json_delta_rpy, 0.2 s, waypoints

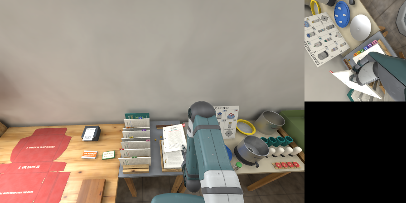R 454 48 224, 95 29 11, 17 -20 -97, 1, tips 14 38 124, 21 54 125, 4 54 125. Base. Camera 22 185 1028, 71 11 -70, 15 -99 0

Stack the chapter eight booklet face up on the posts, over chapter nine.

{"arm": {"position": {"x": -23.9, "y": -8.8, "z": -30.3}, "rotation": {"roll": 5.8, "pitch": -1.0, "yaw": -3.6}, "grip": 0.00, "thumb": {"thumb_x": 0.8, "thumb_y": 13.2, "thumb_z": -4.8}, "index": {"index_x": -0.2, "index_y": -5.9, "index_z": -2.5}, "middle": {"middle_x": 0.6, "middle_y": -3.7, "middle_z": -1.8}}}
